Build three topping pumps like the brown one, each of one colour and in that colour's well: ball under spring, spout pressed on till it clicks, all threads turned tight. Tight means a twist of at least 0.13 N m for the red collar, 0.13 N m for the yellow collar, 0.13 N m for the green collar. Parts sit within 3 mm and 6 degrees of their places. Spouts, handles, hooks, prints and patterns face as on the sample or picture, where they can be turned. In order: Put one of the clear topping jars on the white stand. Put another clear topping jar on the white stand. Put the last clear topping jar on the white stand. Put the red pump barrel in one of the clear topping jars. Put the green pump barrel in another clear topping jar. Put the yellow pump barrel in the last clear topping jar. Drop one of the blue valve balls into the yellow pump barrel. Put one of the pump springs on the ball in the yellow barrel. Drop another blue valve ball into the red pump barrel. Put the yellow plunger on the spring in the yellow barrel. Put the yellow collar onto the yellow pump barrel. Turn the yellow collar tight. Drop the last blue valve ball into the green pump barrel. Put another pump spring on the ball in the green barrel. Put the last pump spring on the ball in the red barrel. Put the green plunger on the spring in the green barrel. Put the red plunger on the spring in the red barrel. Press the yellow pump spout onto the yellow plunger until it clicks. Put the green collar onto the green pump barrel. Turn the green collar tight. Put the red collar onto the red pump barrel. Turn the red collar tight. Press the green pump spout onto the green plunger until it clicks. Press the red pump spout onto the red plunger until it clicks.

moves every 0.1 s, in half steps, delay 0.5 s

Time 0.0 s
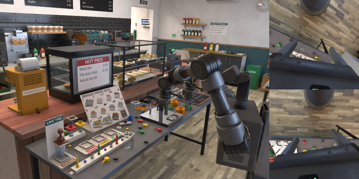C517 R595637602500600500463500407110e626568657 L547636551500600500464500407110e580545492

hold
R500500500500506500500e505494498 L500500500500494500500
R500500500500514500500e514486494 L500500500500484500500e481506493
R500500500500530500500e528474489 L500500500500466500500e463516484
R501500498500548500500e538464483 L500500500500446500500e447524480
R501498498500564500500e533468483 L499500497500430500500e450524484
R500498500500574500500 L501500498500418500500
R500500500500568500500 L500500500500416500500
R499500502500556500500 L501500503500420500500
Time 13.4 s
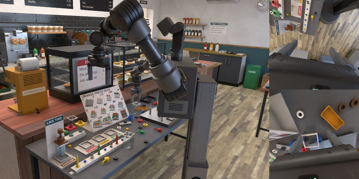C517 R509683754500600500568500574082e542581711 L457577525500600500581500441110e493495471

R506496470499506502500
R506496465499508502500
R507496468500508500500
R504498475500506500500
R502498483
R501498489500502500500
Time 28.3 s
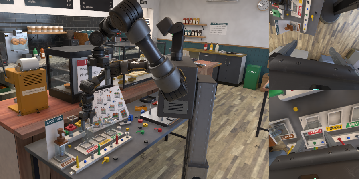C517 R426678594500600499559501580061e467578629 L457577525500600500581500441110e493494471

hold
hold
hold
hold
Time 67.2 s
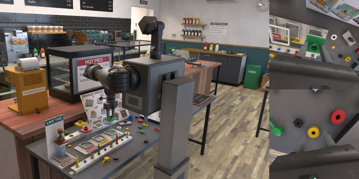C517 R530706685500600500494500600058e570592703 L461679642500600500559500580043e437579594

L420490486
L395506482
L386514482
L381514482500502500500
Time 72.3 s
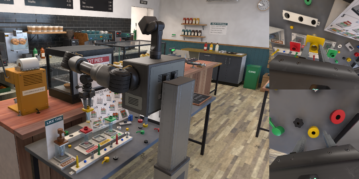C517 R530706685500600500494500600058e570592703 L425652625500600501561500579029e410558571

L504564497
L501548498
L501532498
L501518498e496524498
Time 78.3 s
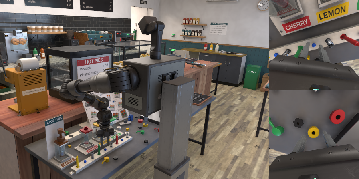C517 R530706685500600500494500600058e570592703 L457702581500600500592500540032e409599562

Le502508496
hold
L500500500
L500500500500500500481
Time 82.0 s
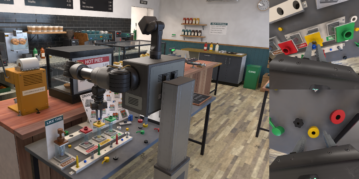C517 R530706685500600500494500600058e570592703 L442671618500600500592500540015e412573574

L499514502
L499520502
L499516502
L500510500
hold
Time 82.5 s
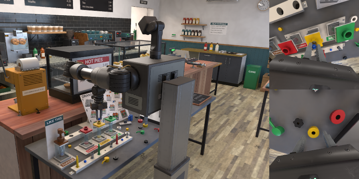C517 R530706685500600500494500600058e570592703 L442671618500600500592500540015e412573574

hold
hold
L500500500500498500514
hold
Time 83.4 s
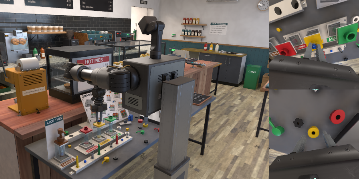C517 R530706685500600500494500600058e570592703 L442675619500600500591500540015e412576575

hold
L501488498
L504476493500500500505
L516472481
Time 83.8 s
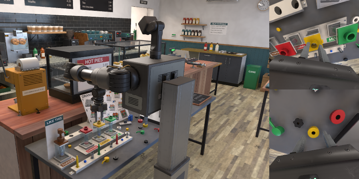C517 R530706685500600500494500600058e570592703 L442675619500600500591500541029e412576575

L532478463
L553496444
L565518430
L568544427
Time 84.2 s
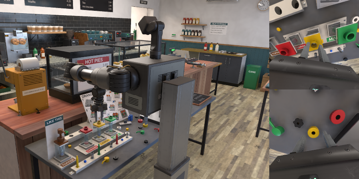C517 R530706685500600500494500600058e570592703 L442674618500600500591500541029e412575574

L565562430
L560576434
L554578442e519568507
L541570454
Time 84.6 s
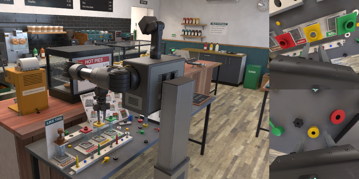C517 R530706685500600500494500600058e570592703 L449671611500600500591500541029e411573573

L531558466
L519542480
L510532489
L502520496
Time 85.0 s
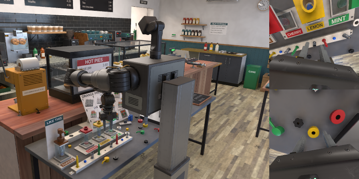C517 R530706685500600500494500600058e570592703 L462683597500600500591500540034e413584573

L498514499
hold
L500504500
hold
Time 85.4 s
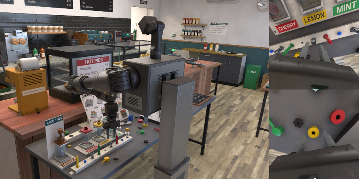C517 R531706685500600500494500600058e570592703 L467693592500600500591500541034e416595574

hold
hold
L501512498
L500524496
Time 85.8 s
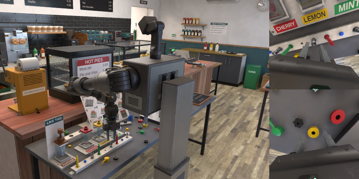C517 R530706685500600500494500600058e570592703 L467696591500600500591500540034e416597573

L500532496
L499530497
L498520499
hold
hold
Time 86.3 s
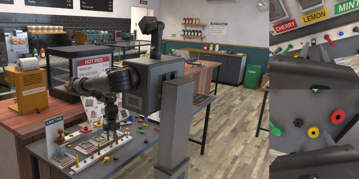C517 R530706685500600500494500600058e570592703 L467697591500600500591500540034e417598573

L501500498500500500480
hold
hold
L500500500
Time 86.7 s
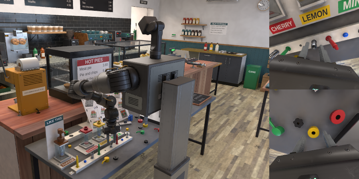C517 R530706685500600500494500600058e570592703 L467702591500600500591500541034e417602572

L500498500
L502488501
L502472501
L499450502
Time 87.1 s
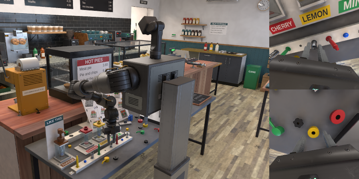C517 R531706685500600500494500600058e570592703 L467702591500600500591500541019e417602572

L493434505
L484420519
L471414530
L462408544e480410503
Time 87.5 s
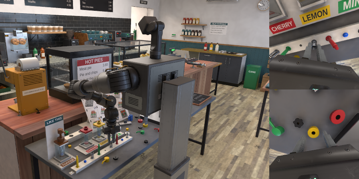C517 R530706685500600500494500600058e570592703 L467701591500600500591500541018e417602572

L455408549e482406500
L453406552
L450408553
L446414558
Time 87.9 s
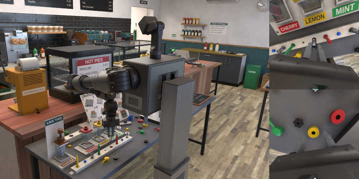C517 R531706685500600500494500600058e570592703 L465688593500600500591500541018e415593573

L444428561
L445456560
L453480552
L465500538
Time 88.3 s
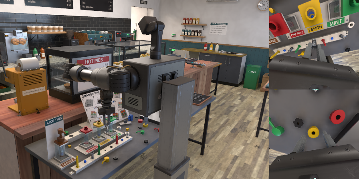C517 R530706685500600500494500600058e570592703 L457670602500600500591500541018e411576573

L477510524
L488514510
L496512504
hold
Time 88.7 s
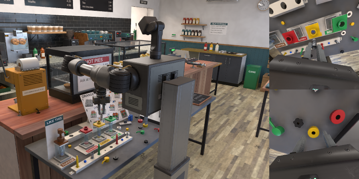C517 R530706685500600500494500600058e571592703 L446658614500600500591500541018e410564572

L500504500
hold
hold
hold
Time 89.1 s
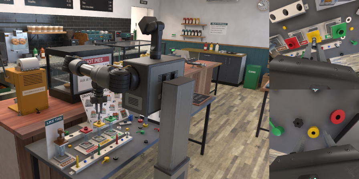C517 R530706685500600500494500600058e571592703 L442660618500600500591500541018e411565573

hold
hold
L501508498
L501516498502500501500
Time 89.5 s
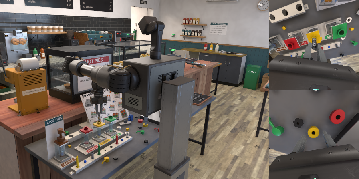C517 R530706685500600500494500600058e571592703 L442661618500600500591500541018e411566573

L501528498
L500536500
L500544500
L500548500
L500546500
L500536500
L500520500
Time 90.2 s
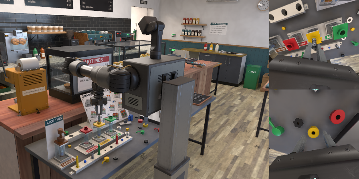C517 R531706685500600500494500600058e571592703 L442663618500600500591500541018e411568573

hold
L501500498
hold
hold
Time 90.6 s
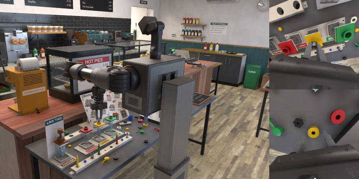C517 R530706685500600500494500600058e571592703 L442672618500600500591500541018e412574574

L500500500500498500514
hold
hold
hold
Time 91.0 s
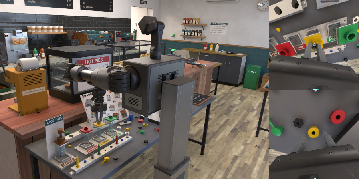C517 R530706685500600500494500600058e571592703 L442675618500600501591500541018e412576574

hold
hold
hold
L499488497
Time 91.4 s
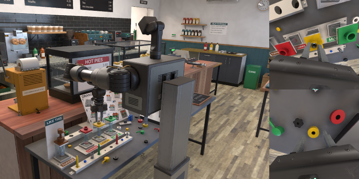C517 R530706685500600500494500600058e571592703 L442675618500600501591500541032e412576574

L499476493
L495470475
L493474452e473474469
L490486423
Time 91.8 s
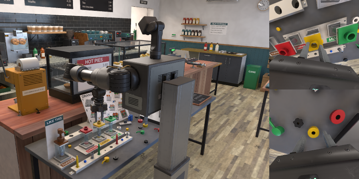C517 R530706685500600500494500600058e571592703 L442675618500600501591500541032e412576574

L485496401
L483506388
L484508386
L486516385
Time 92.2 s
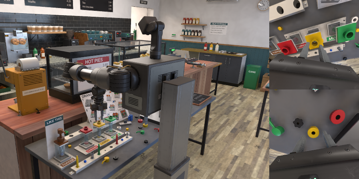C517 R531706685500600500494500600058e571592703 L442671617500600501591500541032e411574572

L485524387
L485536392e471526420
L486542394
L485548396
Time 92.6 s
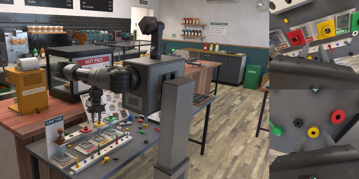C517 R530706685500600500494500600058e571592703 L439670597499600501591500541032e400572557

L485550396
L485550396
L487548402
L490554419
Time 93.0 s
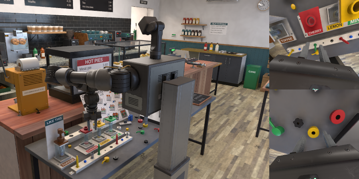C517 R531706685500600500494500600058e571592703 L437674578500600501591500541032e395576544

L492560440
L494560468
L497556487
L500542500e510536489
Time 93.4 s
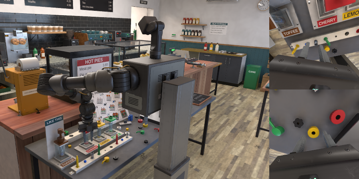C517 R530706685500600500494500600058e570592703 L434684558500600501591500541032e391584526

L502528501e510530489
L500516500e508520493
L500510500
L500508500
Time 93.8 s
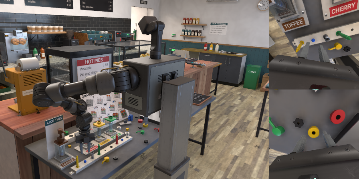C517 R530706685500600500494500600058e570592703 L432695545500600500591500541032e392592511

hold
hold
hold
hold
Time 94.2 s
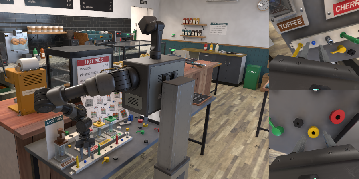C517 R530706685500600500494500600058e570592703 L432701545500600500591500541032e393598509

L499506497
L499514497
L499522497498500499500
L498528499
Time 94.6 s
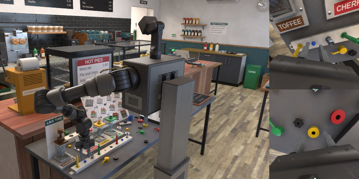C517 R530706685500600500494500600058e570592703 L432702545500600500591500541032e394599509

L500526500
L500520500
L501510498
hold
